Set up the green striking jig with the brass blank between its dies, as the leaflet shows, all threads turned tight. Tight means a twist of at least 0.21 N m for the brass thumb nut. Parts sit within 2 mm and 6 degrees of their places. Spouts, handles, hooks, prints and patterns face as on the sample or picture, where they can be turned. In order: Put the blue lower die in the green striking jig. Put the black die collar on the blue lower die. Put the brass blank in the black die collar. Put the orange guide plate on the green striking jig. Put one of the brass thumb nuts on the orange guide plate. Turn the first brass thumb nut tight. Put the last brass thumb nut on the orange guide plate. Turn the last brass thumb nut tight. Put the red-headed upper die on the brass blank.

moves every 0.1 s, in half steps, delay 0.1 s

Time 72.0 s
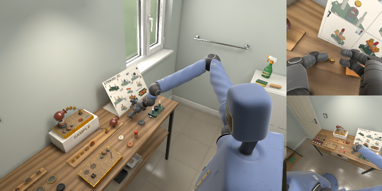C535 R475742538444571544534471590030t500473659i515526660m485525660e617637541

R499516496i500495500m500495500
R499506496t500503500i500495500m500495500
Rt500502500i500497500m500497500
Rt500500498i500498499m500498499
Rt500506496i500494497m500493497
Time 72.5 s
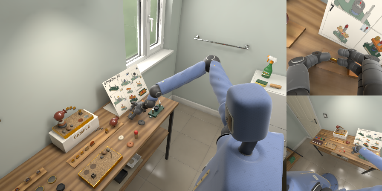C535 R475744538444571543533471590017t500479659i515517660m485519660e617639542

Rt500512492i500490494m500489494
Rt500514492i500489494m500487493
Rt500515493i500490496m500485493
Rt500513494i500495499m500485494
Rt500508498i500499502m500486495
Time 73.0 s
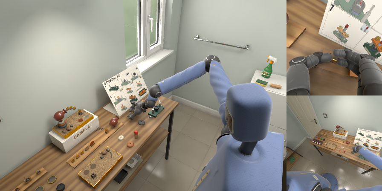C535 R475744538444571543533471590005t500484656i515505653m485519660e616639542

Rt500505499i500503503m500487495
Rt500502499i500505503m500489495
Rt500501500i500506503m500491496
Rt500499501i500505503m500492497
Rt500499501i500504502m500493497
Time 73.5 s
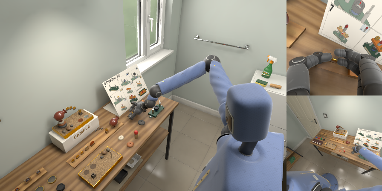C535 R475744538444571543533471590011t500481658i515510658m485519661e617639542

Ri500503501m500494497
R500498498t500499500i500503501m500496498e502498500
R500492498
R502482498t500502499i500501500m500495498
R504470497494504501500t500504498i500499499m500494497
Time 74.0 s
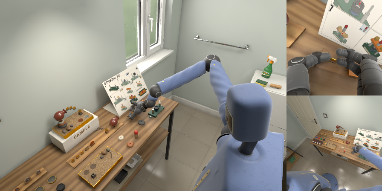C535 R475743538444571543533471590014t500479659i515514659m485517660e617637541

R510460500488510500500t500506498i500497499m500494497
R527450504473522494500m500494497
R542444509460534488500
R553442514455544485500m500493497e509458491
R559446515457550487500m500494497e509462491
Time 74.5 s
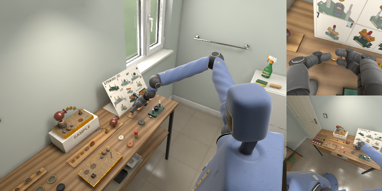C535 R484731540457584533553493584011t500480658i515511658m485517660e621630540

R561452514462556492500t500503499i500501501m500494498e515478494
R563462516467562497500t500502499m500495498e524490496
R567470515470564501500t500501500i500502501e532500497
R567474513472566504500m500496499e540508498
R567482513476566504500t500501500i500502501m500497499e542514499
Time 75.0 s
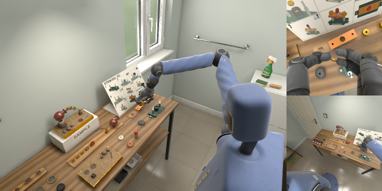C535 R502722545473593524590515542013t500479659i515513659m485517660e630627538

R567488512476566504500t500501499e540514498
R566496510476566504500
R566504508474564502500i500501500m500498499
R562516506469562497500
R554526509466560493500t500502499m500497499
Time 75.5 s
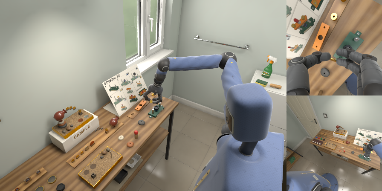C535 R520723547482597514596520479014t500479659i515514660m485517660e642633538

R544540511466554487500t500503498i500499499m500496498e499516504
R536548512465546485500t500504498e483510505
R522540509476532488500i500498499m500495498
R511526504489518492500t500504498
R504510499495508495500
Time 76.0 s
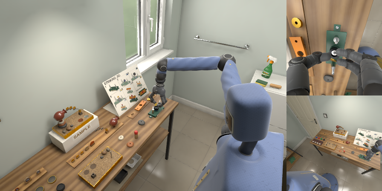C535 R528734550494600493582501443012t500480659i515513659m485517660e639636539

Rt500502499i500501500m500496498
Rt500501500i500501501m500497499
hold
hold
hold
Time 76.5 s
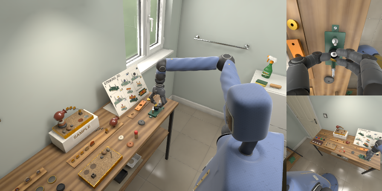C535 R528735550495600493581500442013t500479659i515514660m485517661e638636539

hold
R501500496502500502500
R501502496503500506500
R503506495503500508500
R504508497505500507500
R503508495
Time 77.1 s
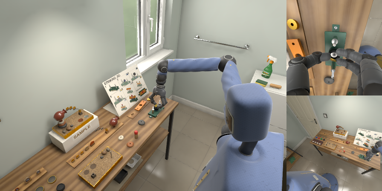C535 R529736550490599495581505442013t500479659i515514660m485517661e643638539

R501506496m500498499
Rt500501500m500499500
Rt500499500i500501500m500501500
Rt500498500i500503500m500502500
Rt500496500i500504500m500503500
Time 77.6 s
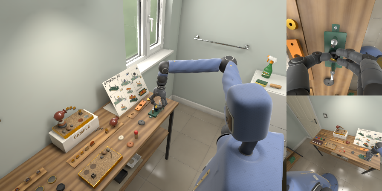C535 R529738550490599496581506442016t500478659i515514660m485518661e643639539

Rt500495500i500505500m500504500
R500496498i500508500m500506499
Rt500498499i500507500
hold
Rm500501500
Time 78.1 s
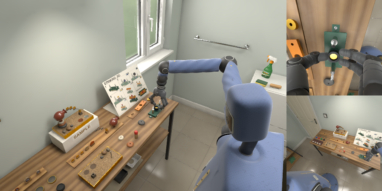C535 R529738550490599496581506442028t500474659i515523660m485525660e643639539

hold
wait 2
R502488498
R500478498
R489464498504500501500
R475456498509500503500t500496500i500505500m500504500
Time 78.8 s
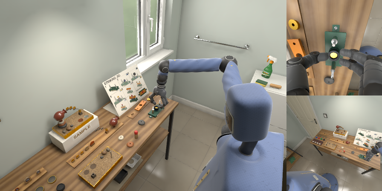C535 R528734550489599497581507442028t500473658i515524660m485525660e643638539

R461460508514498502500t500490501i500511501m500510501
R445470521518494501500m500510501e452472504
R430490530514492500500i500507501e430470505
R421508535508492499500e416478505
R416526532503492495500e402490506
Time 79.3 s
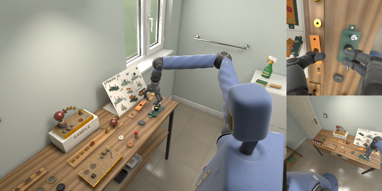C535 R512729557489599507584513447049t500464659i515535661m485535661e627630539

R417538526499490494500e395500505
R428540518497492494500e403504501
R447536513495496497500e423508500
R467526507498498498500
R484516503
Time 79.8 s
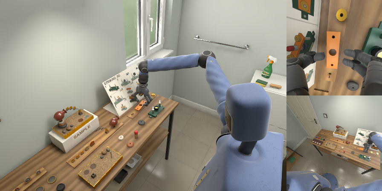C535 R495739562494600503588507452049t500463659i515535661m485535661e604630540

R494508499
hold
R501498496500500500500
hold
hold
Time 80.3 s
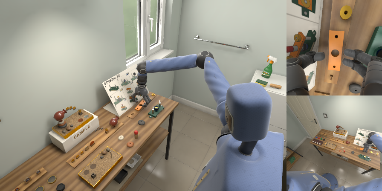C535 R494741562494600504588507452049t500463659i515535661m485535661e603630540

R500496498
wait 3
R502502498
R504508497
R504518497
R504522497t500504499i500496499m500496499
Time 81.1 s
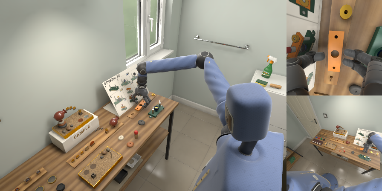C535 R494743562494600504588507452049t500463659i515535661m485535661e603632540

R502520498t500505499i500495499m500495499
R502512498
Rt500506500i500495500m500495500
Rt500501500i500495500m500495500
Rt500502499i500498499m500498499
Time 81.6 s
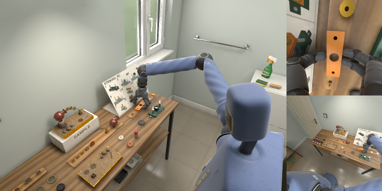C535 R495747562494600504588507452039t500468659i515529661m485529661e603633540

R500498498t500508496i500494497m500494497
Rt500514494i500491496m500491496
Rt500515494i500489496m500489496
Rm500488496
Rt500514495i500488496
hold
R502488498
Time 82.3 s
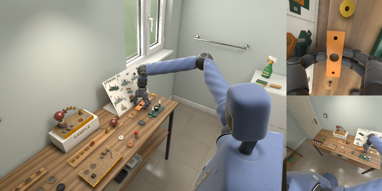C535 R494747563494600504588507452036t500470658i515529660m485529660e603633540

R503478495
R515464492502500502500
R531452489505500503500
R550440484509504507500
R565434477513506508500e593490497
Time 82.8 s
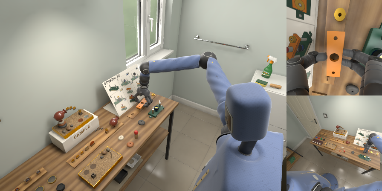C535 R501738561491599507587511452036t500471658i515529660m485529660e614631540

R577432473509508505500e590488494
R580436469502508500500e582494493
R577450463497508496500e567484489
R569470461493508495500e553486489
R555492465489506494500e536500494
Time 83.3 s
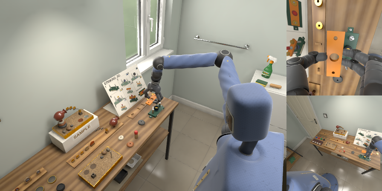C535 R521724552490599511583514446036t500471658i515529660m485529660e636627538

R542510471487506492500e518508499
R525518482489504494500
R511514490
R503506495
R501500496500500498500
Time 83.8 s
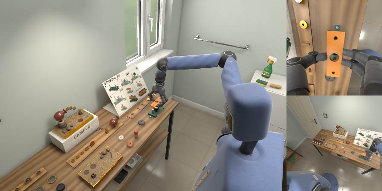C535 R527728548494600504582508443036t500471658i515529660m485529660e639629538

hold
hold
hold
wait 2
R498498498500500498500
R496502499497502496500
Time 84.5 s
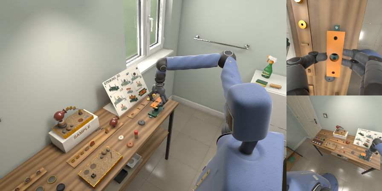C535 R527728548495600504582506443036t500471658i515529660m485529660e638629538

R498508498
R502512498500500500500
R501514496
R501514496
R500516498
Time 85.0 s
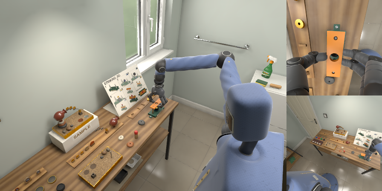C535 R527732548496600503582505442036t500471658i515529660m485529660e636630538

R500516498
R502512498
R502508498t500510496i500491496m500490496
Rt500503499i500497499m500497499
Rt500499500i500501500m500501500
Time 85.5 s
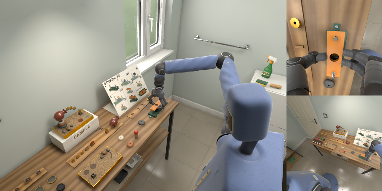C535 R527736548496600503582505442037t500470658i515530660m485529660e636632539

Rt500498500i500502500m500502500
Rt500497500i500503500m500503500
Rt500496500i500504500m500504500
Rt500495501i500504501m500504501
Rt500497502
hold
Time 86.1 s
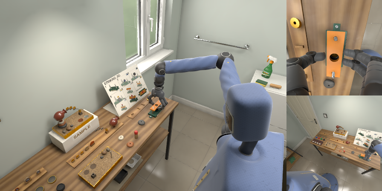C535 R527736548496600503582505442049t500464659i515535661m485535661e636632539

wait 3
R499486496
R500474498
R492458501502494502500e497484496
R485448508506486501500t500504499i500496499m500496499e491476495
R472448527510476500500t500505499i500495499m500495499e479476497
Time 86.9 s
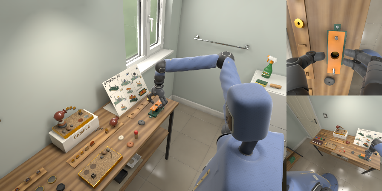C535 R525730549495600504583507445049t500464660i515535661m485535661e636628538

R459458549512466502500e469480499
R455482574510456498500t500502499i500499499m500499499e456484501
R458510590505450495500t500505498i500497499m500497499e444490503
R465540597499450492500t500502500i500498500m500498500
R475558593494452491500t500504499i500497499m500497499
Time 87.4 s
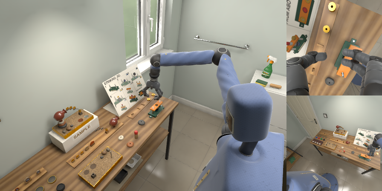C535 R515726568494600508598507480037t500470658i515530660m485530660e622624538

R484564578493462493500t500507497i500494498m500494498
R491558558493474493500t500498500i500500501m500500501
R496542535495484497500t500497501i500501501m500501501
R498526514500490498500
R503510504
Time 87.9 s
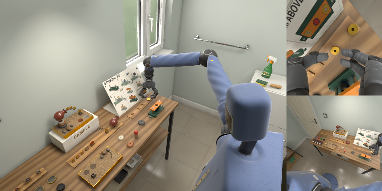C535 R511741584500600500600500507034t500471658i515528660m485528660e607628539

hold
hold
hold
hold
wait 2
R502502498
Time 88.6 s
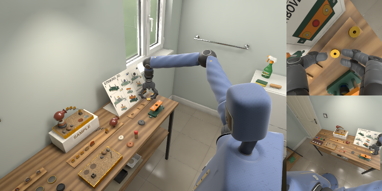C535 R512742585500600500600500508035t500470658i515528660m485528660e607628539

R502506498
R502514498498500500500
R500518498t500505500i500496500m500496500e490510502
R500516498t500512500i500488500m500488500
R500508498
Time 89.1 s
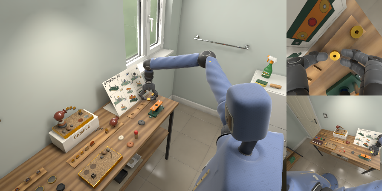C535 R512746585500600499600500508027t500475658i515525660m485525660e606629540

R502502498t500501499i500499499m500499499
Rt500503497i500499497m500498497
R502500498t500507495i500495496m500495496
Rt500509496m500493497
Rt500509497i500492498m500492498
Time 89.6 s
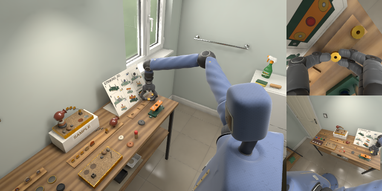C535 R512747585500600499600500508017t500480656i515520658m485520658e606630540

Ri500492498
Rm500491497
Rt500509496i500491497
Rt500510496
hold
R502496498
R501488496
R501480494502498502500
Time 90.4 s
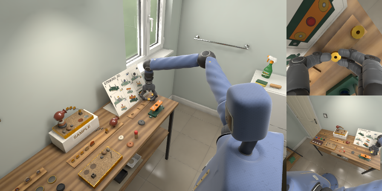C535 R512747585500600499600500508016t500481657i515520659m485520659e607630540

R503466481505490503500
R508452464509482505500
R513440441517472507500
R516434422522460509500
R520432412519450505500e575478490
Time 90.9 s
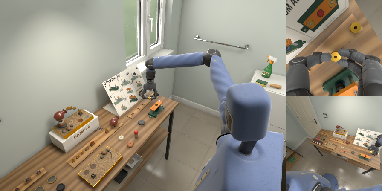C535 R514736576495599509597503525016t500481658i515520659m485520659e622625538

R519434406514444500500e557478489
R519442404507438495500e541480489
R523454403502438489500e529482491
R525470407495438485500e513484494
R522484413487442482500e495486497
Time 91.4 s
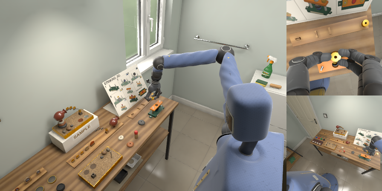C535 R519722551490598515569496572016t500481658i515520659m485520659e634619536

R518504426481450483500e482490499
R513518443481460485500
R509524466486474488500
R505520483493486493500
R503510493498494498500
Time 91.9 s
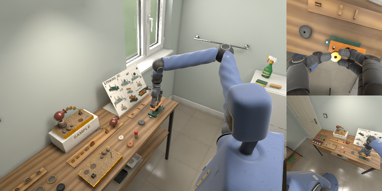C535 R523725536500600501538500593016t500481658i515520659m485520659e629617536

R501500496498498500500
hold
hold
hold
hold
hold
